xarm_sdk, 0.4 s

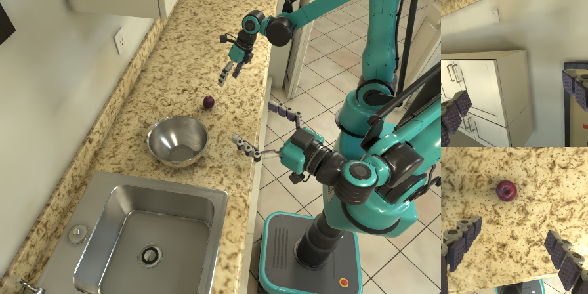R 541 -284 1187, 32 6 -95, -45 -87 -20, 87. L 414 189 1467, 82 -56 -7, 55 83 -9, 116. Camera 398 673 1981, 11 -61 -79, -98 -18 0
right.set_servo_cartesian([541.0, -283.9, 1186.6, -167.9, -14.4, -30.4])
right.set_gripper_position(635)
left.set_servo_cartesian([413.7, 189.3, 1467.4, -130.0, 83.5, -164.0])
left.set_gripper_position(850)

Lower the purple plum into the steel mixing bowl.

right.set_servo_cartesian([597.1, -263.5, 1129.0, -180.1, -20.5, -8.5])
right.set_gripper_position(613)
left.set_servo_cartesian([414.2, 189.5, 1467.1, -129.1, 83.6, -163.2])
